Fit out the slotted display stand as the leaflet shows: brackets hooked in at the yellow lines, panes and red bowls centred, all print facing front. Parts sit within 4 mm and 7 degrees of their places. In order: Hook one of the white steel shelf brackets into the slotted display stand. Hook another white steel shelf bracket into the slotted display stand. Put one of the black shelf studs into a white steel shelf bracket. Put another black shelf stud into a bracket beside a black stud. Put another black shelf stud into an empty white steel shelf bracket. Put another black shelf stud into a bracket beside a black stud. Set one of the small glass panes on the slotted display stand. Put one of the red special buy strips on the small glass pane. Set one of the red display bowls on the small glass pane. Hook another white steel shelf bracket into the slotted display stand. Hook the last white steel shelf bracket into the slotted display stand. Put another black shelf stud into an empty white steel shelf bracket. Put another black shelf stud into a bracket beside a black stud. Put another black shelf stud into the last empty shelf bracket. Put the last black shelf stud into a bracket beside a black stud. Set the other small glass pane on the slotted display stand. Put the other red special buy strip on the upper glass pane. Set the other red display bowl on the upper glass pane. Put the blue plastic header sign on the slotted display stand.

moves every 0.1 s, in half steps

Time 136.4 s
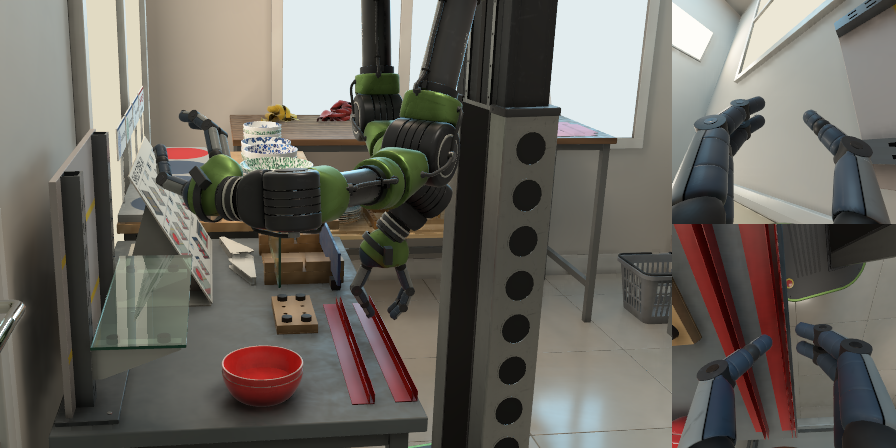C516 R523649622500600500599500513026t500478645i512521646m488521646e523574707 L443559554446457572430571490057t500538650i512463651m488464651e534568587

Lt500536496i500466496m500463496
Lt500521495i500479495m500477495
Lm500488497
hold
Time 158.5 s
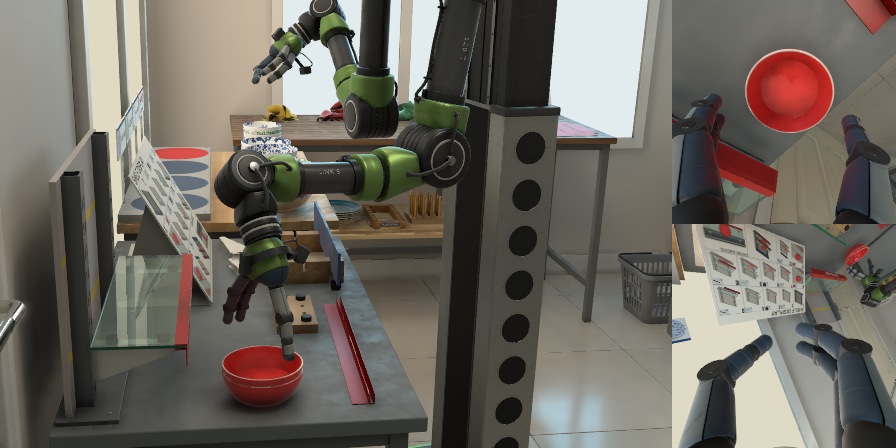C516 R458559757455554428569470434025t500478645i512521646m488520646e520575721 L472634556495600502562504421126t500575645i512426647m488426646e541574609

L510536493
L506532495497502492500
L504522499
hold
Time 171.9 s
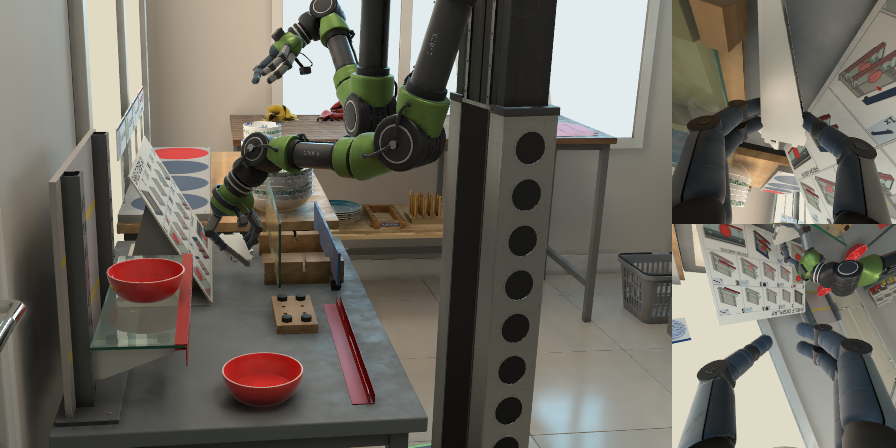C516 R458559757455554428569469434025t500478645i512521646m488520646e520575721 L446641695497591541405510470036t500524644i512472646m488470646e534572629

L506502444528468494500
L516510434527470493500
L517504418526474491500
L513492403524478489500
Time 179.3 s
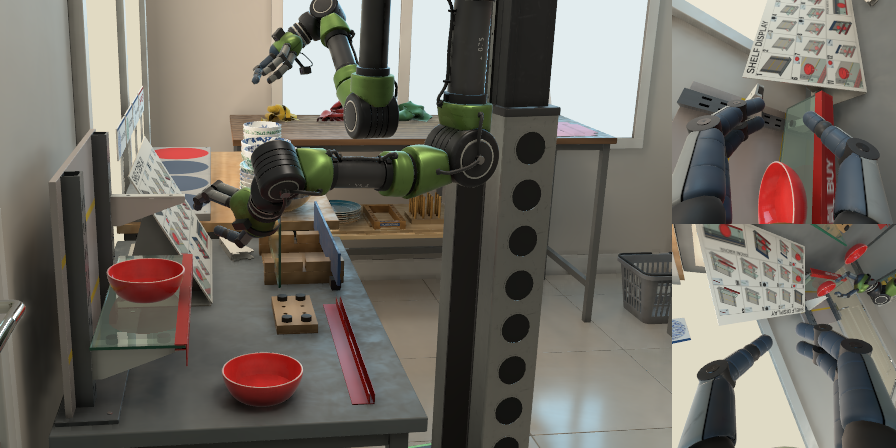C516 R458559757455554428569469434025t500478645i512521646m488520646e520575721 L448605617429528565546588513042t500530645i512471647m488471647e554575616

L582502517492472469500
L585504517492472469500
L585502517492470469500
L583502515493470468500
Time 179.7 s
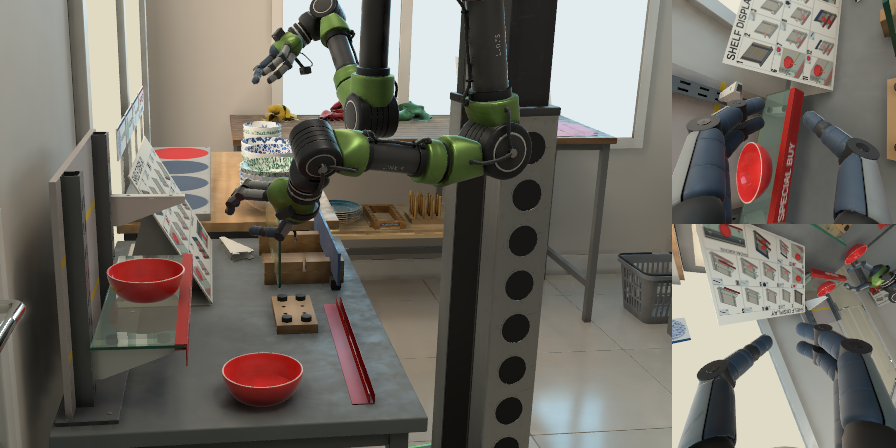C516 R458559757455554428569469434025t500478645i512521646m488520646e520575721 L463606620426545550560578519042t500530645i512471647m488471647e570573623

L583502515492470466500
L585502514492470466500
L587502513492472466500
L588502512492470469500
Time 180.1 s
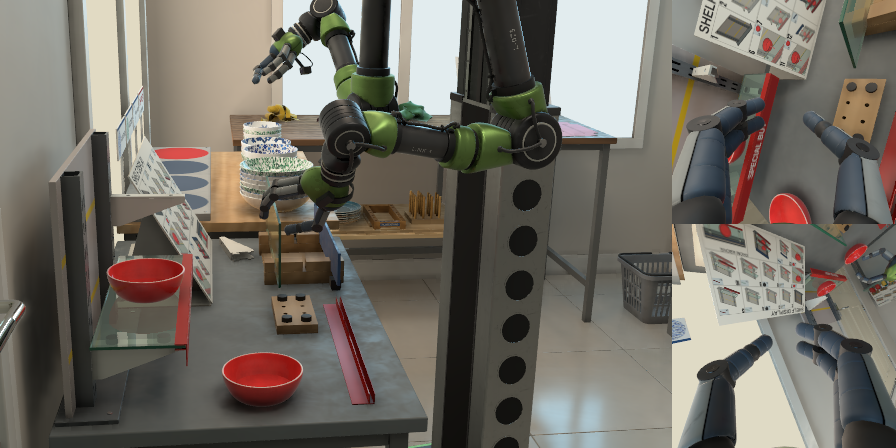C516 R458559757455554428569470434025t500478645i512521646m488520646e520575721 L477607622429562534571565528042t500530645i512471647m488471647e584569627

L590502511492470469500
L592502510493470468500
L590500508493470468500
L588502507495472469500
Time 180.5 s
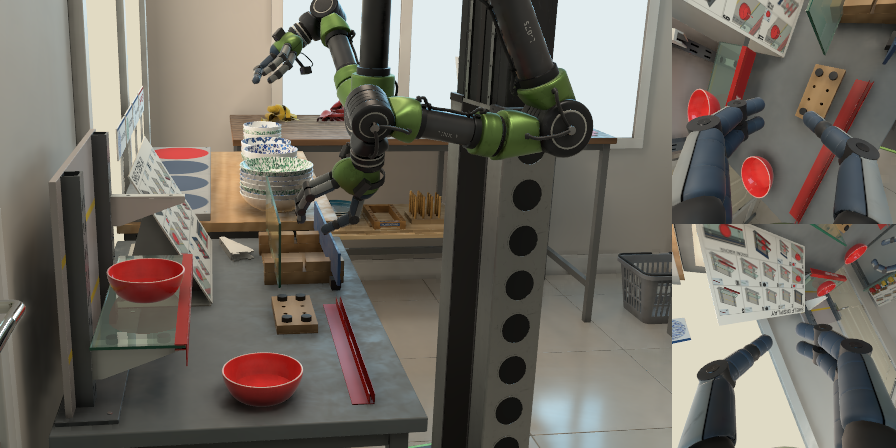C516 R458559757455553428569470434025t500478645i512521646m488520646e520575721 L494608624438576518576552539042t500530645i512471647m488471647e597563627

L572502507494478475500
L554502502496484481500
L531500502497490490500
hold
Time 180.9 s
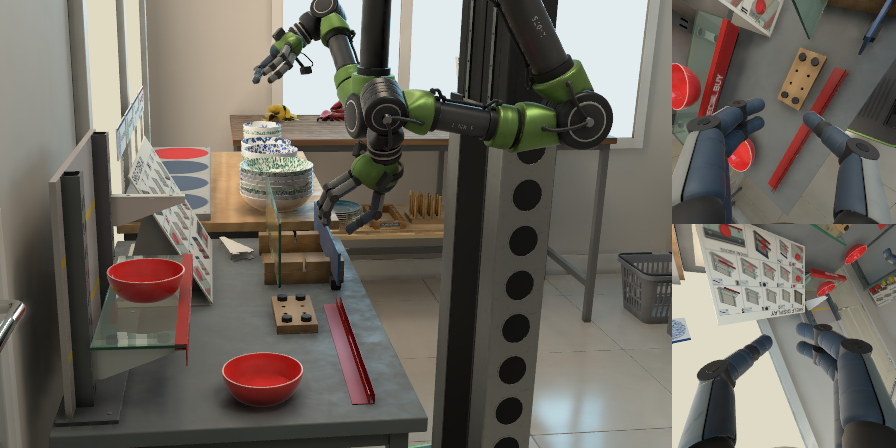C516 R458559757455553428569470434025t500478645i512521646m488520646e520575721 L503608624445583510577545545042t500530645i512471647m488471647e604559624

hold
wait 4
L499502498
hold
hold
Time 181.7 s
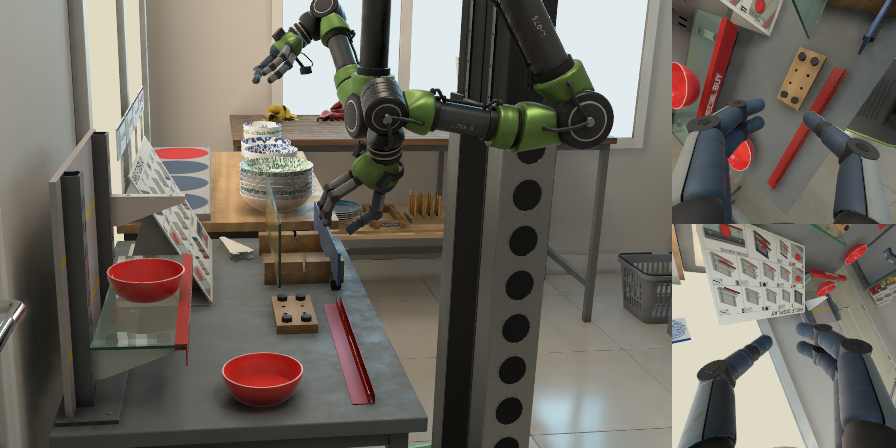C516 R458559757455554428569470434025t500478645i512521646m488520646e520575721 L503608624445583510577545545042t500530645i512471647m488471647e605559624

hold
hold
B500498494
B499494483
B499490470
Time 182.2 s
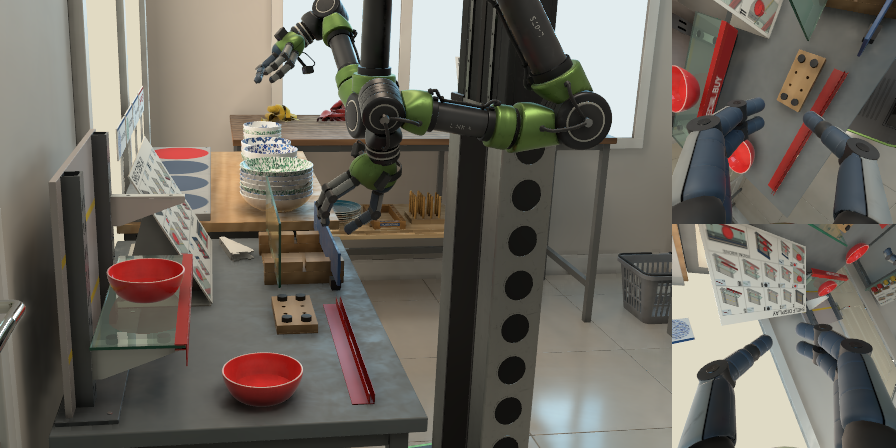C516 R460558759454554429567470433025t500478645i512521646m488520646e521575722 L501608626445583512578545544042t500530645i512471647m488471647e603559624

B499487458
B498483448
B497480439
B497478432
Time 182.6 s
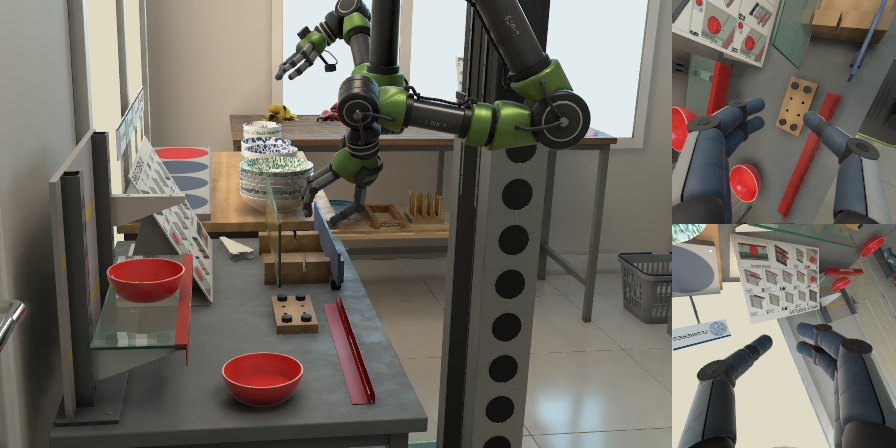C516 R472559780444554437557470423025t500478645i512521646m488520646e527575734 L494608642448583520584545532042t500530645i512471647m488471647e594559624

B497477427
B497476423
B496475422
B496476423
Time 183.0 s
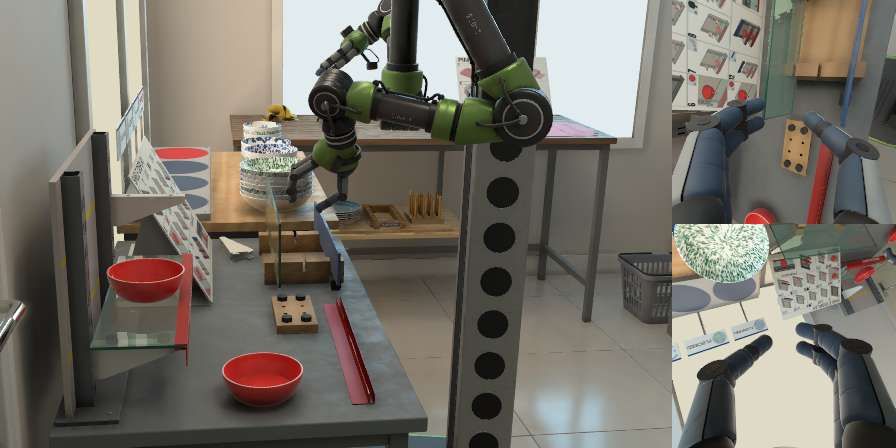C516 R497559806431554451538470413025t500478645i512521646m488520646e540575749 L487608667454583531589545512042t500530645i512471647m488471647e580559627

B497477427
B498478432
B498480440
B498484449
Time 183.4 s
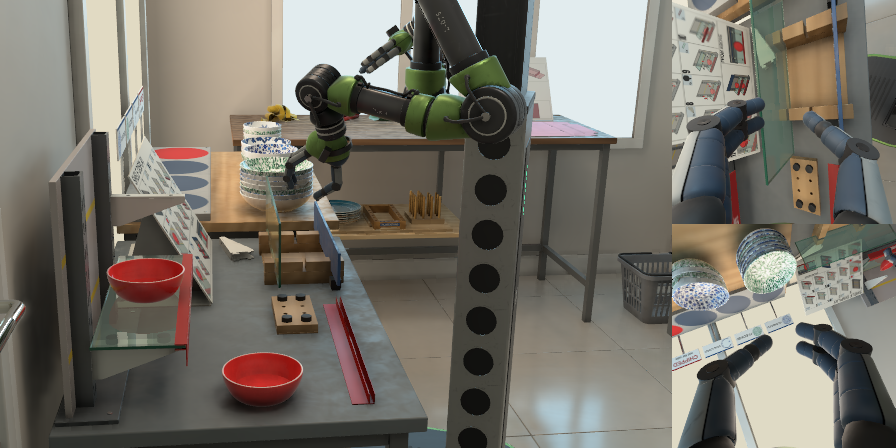C516 R524559825423553466520469407025t500478645i512521646m488520646e554575760 L485608691461583539589545494042t500530645i512471647m488471647e569559632

B498487459
B499491470
B499495482
hold
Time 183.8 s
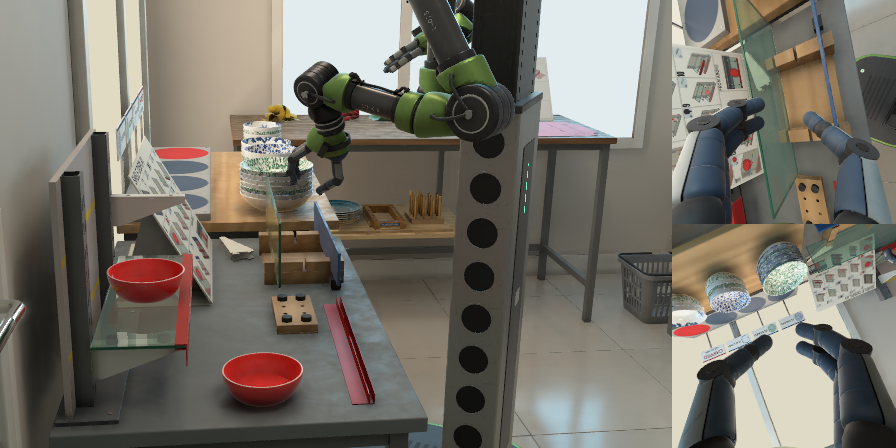C516 R538559832420553474511469405025t500478645i512521646m488520646e562575764 L487608701465583543588545485042t500530645i512471647m488471647e564559635

hold
hold
hold
hold
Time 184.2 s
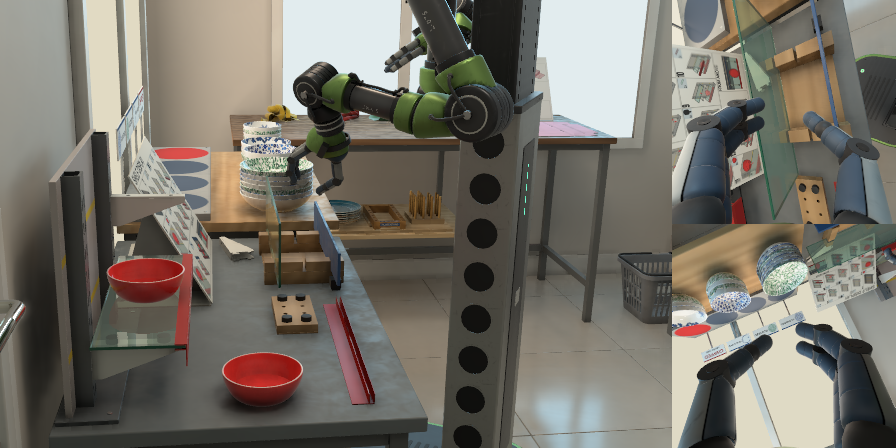C516 R538559831420554474510470405025t500478645i512521646m488520646e562575764 L486608701465583543588545485042t500530645i512471647m488471647e564559635

hold
L483498515500494500500
L461494528502488499500
L434492551500480497500
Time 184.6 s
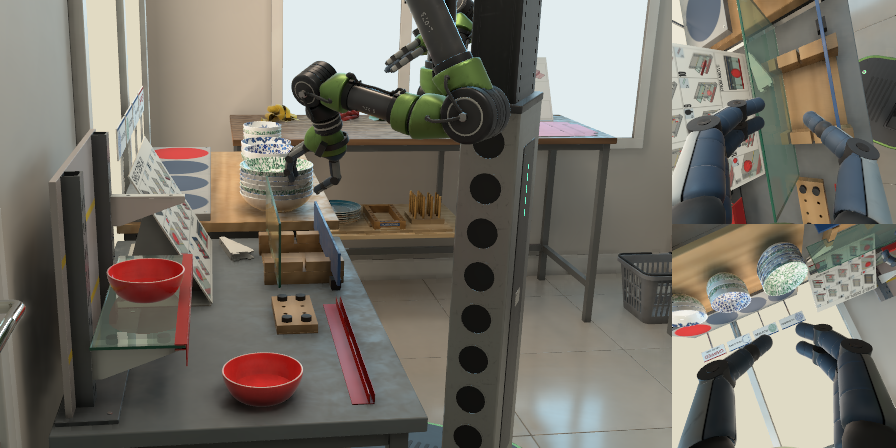C516 R538559831420553474511470405025t500478645i512521646m488520646e562575764 L484608703464583542588545488042t500530645i512471647m488471647e561561636

L414490566500474497500
L403488577500470497500
L401490581499468496500
L402494582498468494500
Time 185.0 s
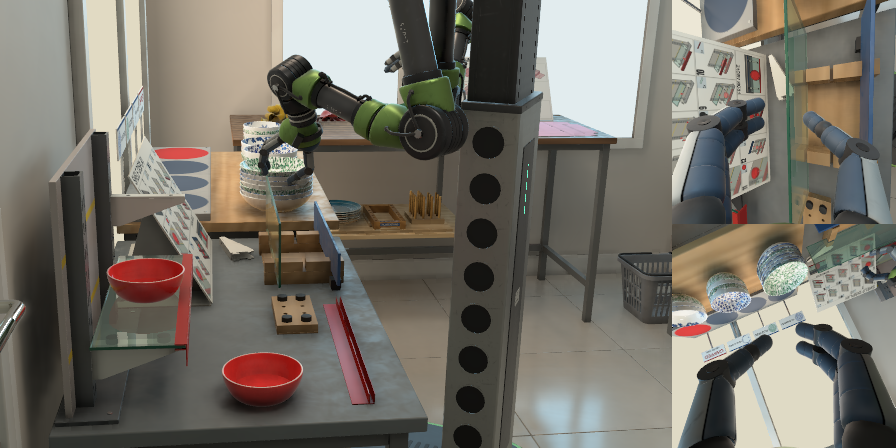C516 R537559831420554474510470405025t500478645i512521646m488520646e562575764 L468606716459584535590543503042t500530645i512471647m488471647e543570645

L402502582494470492500
L403516581492472489500
L408532580489474486500
L413548581483474480500
